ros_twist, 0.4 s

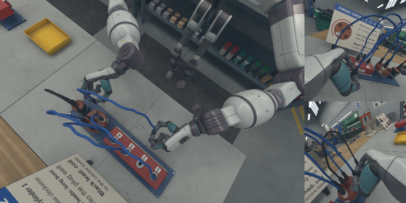R 975 -53 144, 73 35 -59, 42 -91 -1, 3, tips 24 41 133, 27 72 135, 9 56 78. L 905 224 111, 20 -76 -62, -97 -25 0, 6, tips 25 -39 133, 27 -75 135, 9 -56 78. Base. Camera 994 231 719, -31 -16 -94, -64 77 8

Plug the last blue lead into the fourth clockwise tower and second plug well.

right_twist: {linear: {x: 0.072, y: 0.028, z: -0.016}, angular: {x: 0.04, y: -0.01, z: 0.00}}
right_gripper: {position: 0.000}
right_thumb: {thumb_x: -0.001, thumb_y: 0.006, thumb_z: -0.004}
right_index: {index_x: 0.001, index_y: -0.005, index_z: -0.002}
right_middle: {middle_x: 0.000, middle_y: 0.000, middle_z: 0.000}
left_twist: {linear: {x: 0.000, y: 0.000, z: 0.000}, angular: {x: 0.00, y: 0.00, z: 0.00}}
left_gripper: {position: 0.000}
left_thumb: {thumb_x: 0.000, thumb_y: 0.000, thumb_z: 0.000}
left_index: {index_x: 0.000, index_y: 0.000, index_z: 0.000}
left_middle: {middle_x: 0.000, middle_y: 0.000, middle_z: 0.000}
cmd_vel: {linear: {x: 0.000, y: 0.000}, angular: {z: 0.000}}
